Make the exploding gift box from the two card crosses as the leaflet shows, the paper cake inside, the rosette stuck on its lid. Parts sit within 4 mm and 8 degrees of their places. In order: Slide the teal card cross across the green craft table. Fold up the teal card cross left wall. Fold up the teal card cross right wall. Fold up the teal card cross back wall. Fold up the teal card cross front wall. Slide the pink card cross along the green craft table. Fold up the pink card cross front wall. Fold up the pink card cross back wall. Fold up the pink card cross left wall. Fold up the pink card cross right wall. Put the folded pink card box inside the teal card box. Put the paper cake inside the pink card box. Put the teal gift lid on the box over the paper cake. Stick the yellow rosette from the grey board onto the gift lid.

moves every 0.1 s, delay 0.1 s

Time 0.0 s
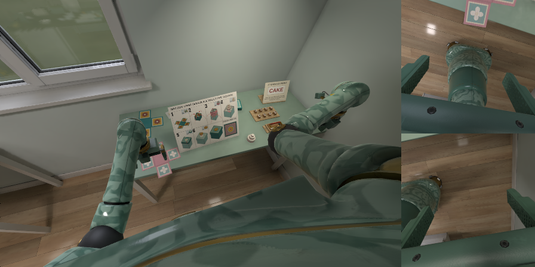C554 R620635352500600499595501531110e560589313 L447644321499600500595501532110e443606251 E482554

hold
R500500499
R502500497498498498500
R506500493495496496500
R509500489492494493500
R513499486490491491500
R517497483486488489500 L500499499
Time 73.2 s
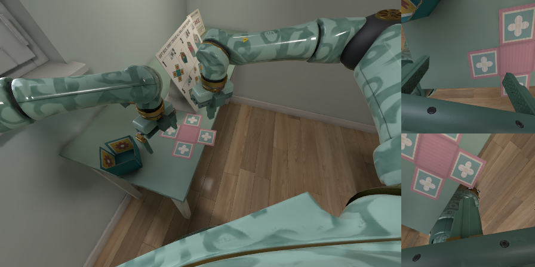C554 R508597342500600500590500544000e578530328 L466605326500600500555500583110e406538286 E482554

R501500500 B503446535
B503441538
B504439539
B504438540
B504437540
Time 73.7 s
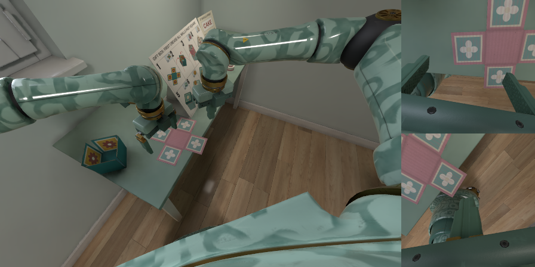C554 R508597343500600500590500544000e579530329 L466605326500600500555500583110e408538286 E482554

B504438540
B504440539
B503443537
B503447534
B502453530
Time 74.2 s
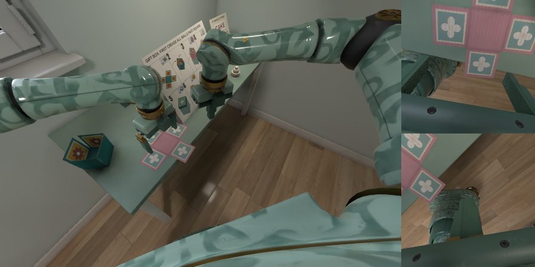C554 R508597343500600500590500544000e577530328 L466605326500600500555500583110e406538286 E482554

B502458527
B502465522
B501472518
B501481513
B500489507
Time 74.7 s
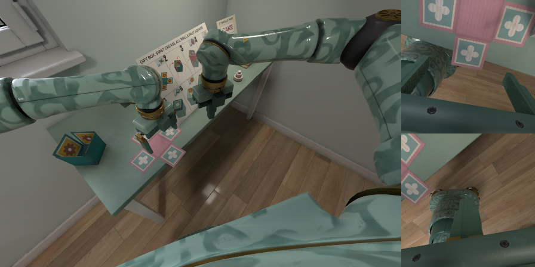C554 R508597342500600500590500544000e578530329 L466605326500600500555500583110e407538286 E482554

hold
hold
hold
hold
hold
L500514501500500500485
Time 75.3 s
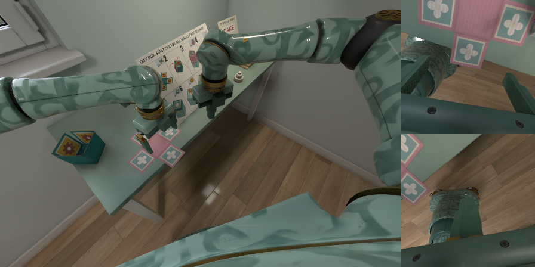C554 R508597342500600500590500544000e579530329 L466605326500600500555500583110e408538286 E482554

L499529502
L498536503500499500500
L498535503
L499535501501499500500
L500534500
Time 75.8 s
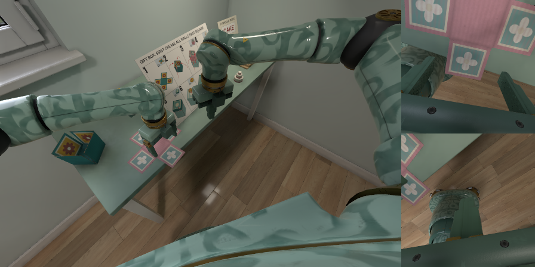C554 R508597342500600500590500544000e579530329 L466623327500600499554501584095e410549286 E482554

L500528500
L500521500
L501513500
L501507499
L500504499
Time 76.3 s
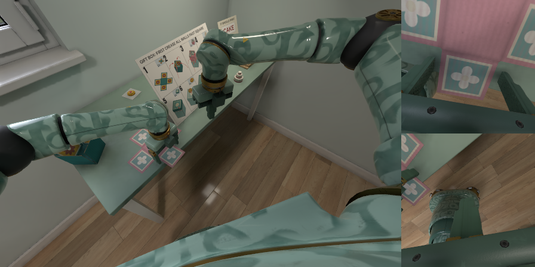C554 R508597342500600500590500544000e579530329 L466633328500600500554500584095e412555285 E482554

L500503499
hold
hold
hold
L499500499500500500479
hold
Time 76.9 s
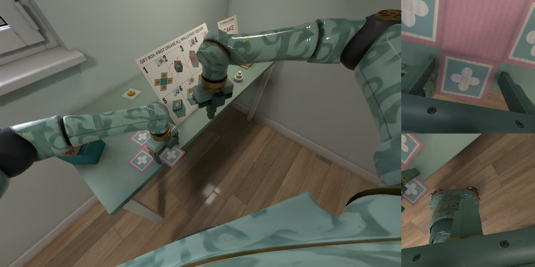C554 R508597343500600500590500544000e579530329 L466633327500600500554500584080e412556285 E482554

hold
hold
L500500500
L500500500500500500490
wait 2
L500499499
L499498498
L495498492500503500500
L489498485500507500500
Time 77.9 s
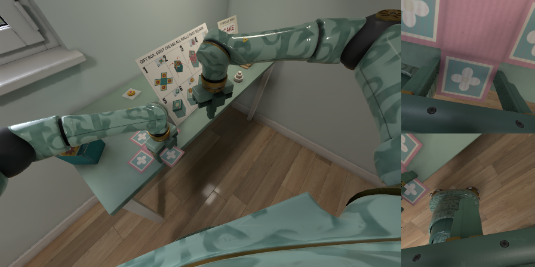C554 R508597342500600500590500544000e579530329 L464633325500600500557500582080e410555284 E482554

L484498479500510500500
L480499475500512500500
L478500472500513500500
L477500472499513500500
L477500473499513500500
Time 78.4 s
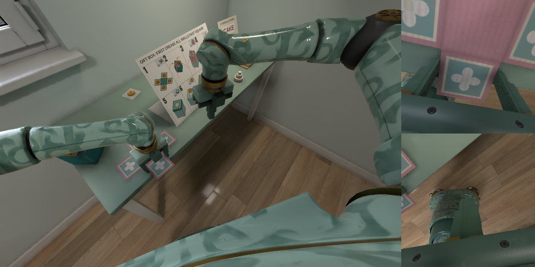C554 R508597343500600500590500544000e579530329 L455632313500600501572499569080e397554276 E482554

L478500474499512500500
L481500477500511500500
L485500482500509500500
L491501489
L497502496499502501514
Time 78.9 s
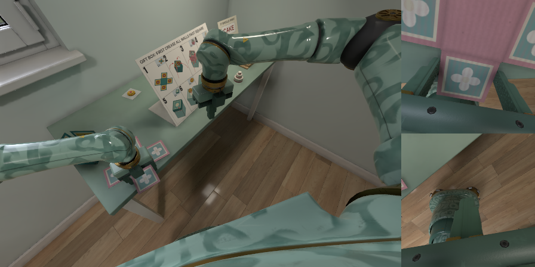C554 R508597343500600500590500544000e579530329 L446633303501600501583499556080e387554268 E482554

hold
L500500500500500500500
hold
hold
hold
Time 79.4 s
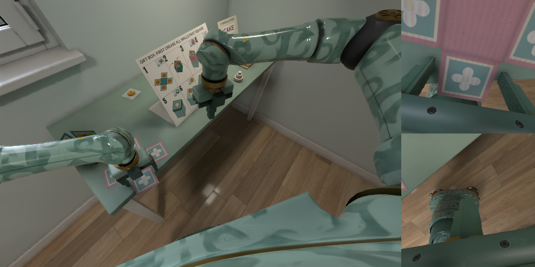C554 R508597342500600500590500544000e579530329 L446633303500600500583500556094e387554268 E482554

hold
hold
R478503493497499506500 L501489500
R455507487493497512500 L502479499500501500460
R445508484492496514500 L506473495500507500460
R445507484492497515500 L511471491500513500460
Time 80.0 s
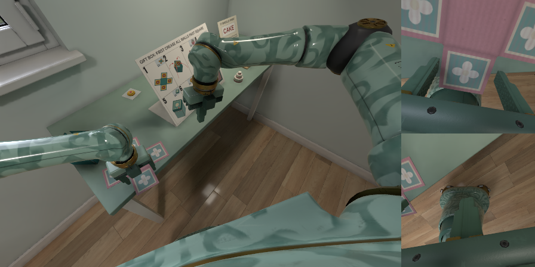C554 R491599337485598490586518547000e572536331 L448625302500600500587500550052e387550268 E482554

R445507483492497515500 L515470488500516500460
R445507484492497516500 L515470488500516501460
R445507484492497516500 L514470488499517501485
R446507484492497516500 L514471488499517500500
R445506484492496516500 L515471488499517500500
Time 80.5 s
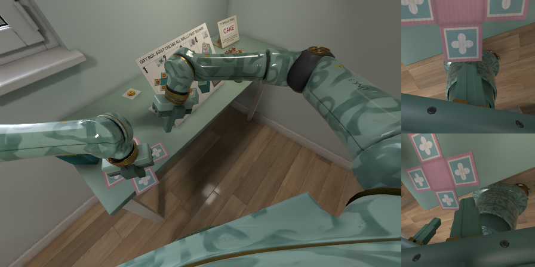C554 R465603330463590476577544547000e557549331 L454610296500600500597500525000e388540272 E482554

R449505485492497515500 L514472489500515500500
R467503490495498510500 L509482493500510500500
hold
hold
hold
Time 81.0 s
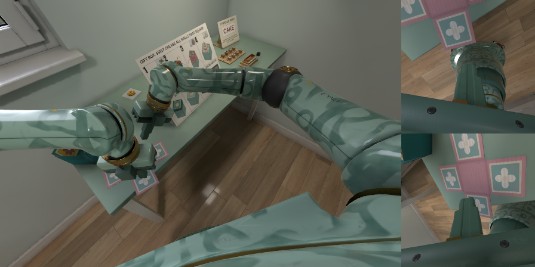C554 R451605326452582468568557546000e548555329 L458603293500600500600500510000e390535274 E482554

R500519499500501500500 L502515497e501515500
R500538499 L503531495
R501548499500501500500 L504539494
R501545499 L504538494
R502537499500501500500 L505538494
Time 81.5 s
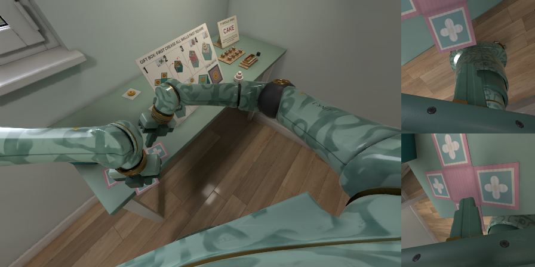C554 R451622326452582468568557545000e547565326 L460618291500600500599500510000e392547274 E482554

R501526499 L504536494
R500516500 L503530496
R500509500 L501522499
R500506500 L500515500
R500506500 L499509500
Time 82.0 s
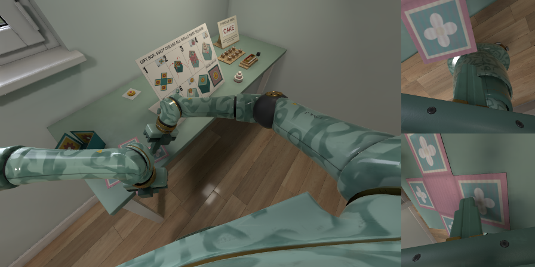C554 R452632326452582469569557544000e546569323 L461632290500600500599500510000e394557273 E482554

R500507499 L499506501
R500507499 L499504501
L499503501
hold
hold
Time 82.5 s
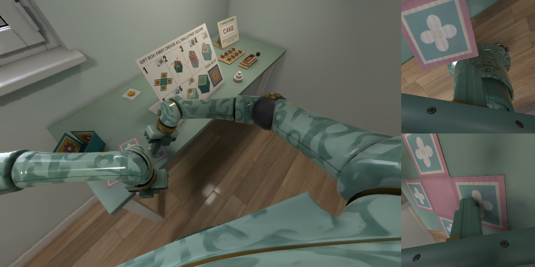C554 R451633326451582469568558544000e545570323 L460635291500600500599500510000e394559273 E482554

L500499500
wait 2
L497500504
L495501507
L496501506
L498499503
L498495502
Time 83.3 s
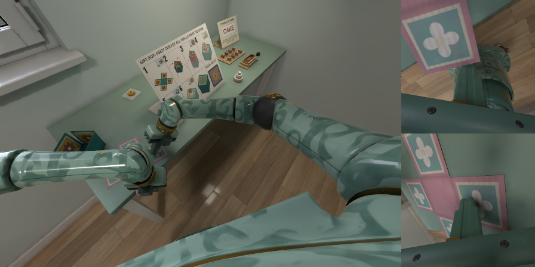C554 R451633326451582469568558545000e545570323 L459635292500600500599500510000e393558273 E482554

L498490503
L497485504504500502500
L496482506507500504500
L494480509510500506500
L492479512511500508500
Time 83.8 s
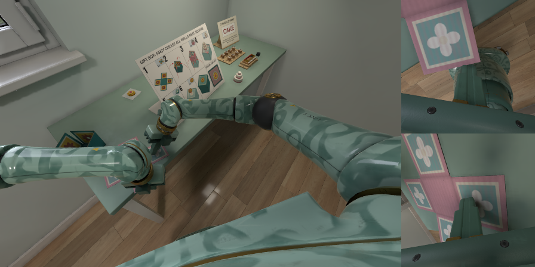C554 R451633326451582469568558545000e545570323 L458627294495600508599504510000e393552274 E482554

R501506499 L490480516511500508500
L487483519508500505500
L480488522501500500500e486493490
L473491524495500496500
L470498523490500494500
